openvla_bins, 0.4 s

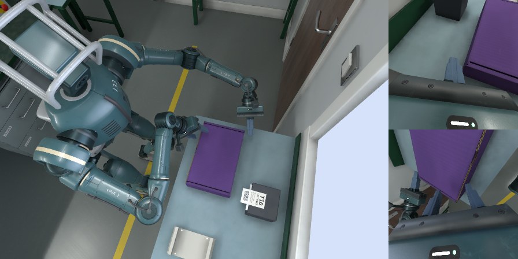R 22 16 990, 59 22 77, -77 42 48, 55. L 248 14 1036, 6 98 19, -98 2 21, 0. Base. Camera 1024, -6 -41 -91

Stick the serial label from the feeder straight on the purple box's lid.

157 179 83 130 160 151 128 120 97 98 128 128 128 1 128 128 128
